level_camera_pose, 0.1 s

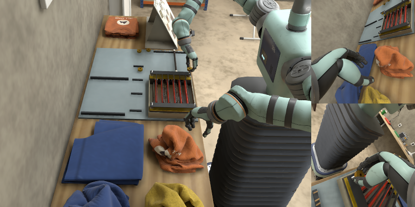R 206 824 1222, 0 100 0, 51 0 -86, 16, tips 13 24 104, 21 51 105, 6 54 104. L 163 671 655, 0 100 0, 77 0 -64, 35, tips 13 -15 105, 20 -62 106, 5 -63 106. Base. Camera 927, 3 66 75, 100 -5 0
R551706555500600500551500414016t500500500i500500500m500500500 L541668414500600500577500436035t500500500i500500500m500500500 B500500500

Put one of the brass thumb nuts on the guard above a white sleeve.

R552707556500600500551500414002t503519494i497490497m499492496 L541668414500600500577500436036
